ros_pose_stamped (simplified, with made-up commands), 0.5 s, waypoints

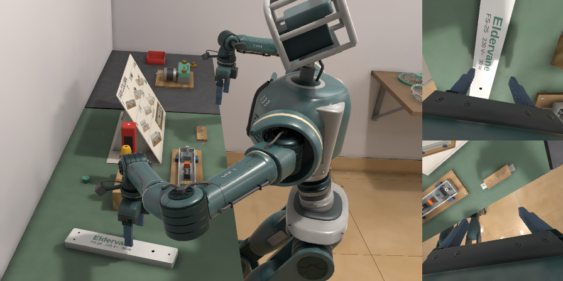R 321 -368 205, 1 0 -100, 0 -100 0, 110. L 394 286 57, 0 0 -100, 6 -100 0, 75. Base. Camera 23 1139 862, 19 -85 -49, -96 -25 8
right_pose: {position: {x: 0.3212, y: -0.3682, z: 0.2050}, orientation: {x: -1.000, y: 0.000, z: -0.005, w: 0.001}}
right_gripper: {position: 0.1100}
left_pose: {position: {x: 0.3940, y: 0.2859, z: 0.0567}, orientation: {x: -1.000, y: -0.028, z: 0.000, w: 0.002}}
left_gripper: {position: 0.0748}
base: {forward: 0.0000, left: 0.0000, turn_left: 0.000}

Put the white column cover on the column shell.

left_pose: {position: {x: 0.4220, y: 0.3096, z: 0.0519}, orientation: {x: -0.999, y: -0.033, z: 0.000, w: 0.002}}
base: {forward: -0.0001, left: -0.0003, turn_left: 0.000}
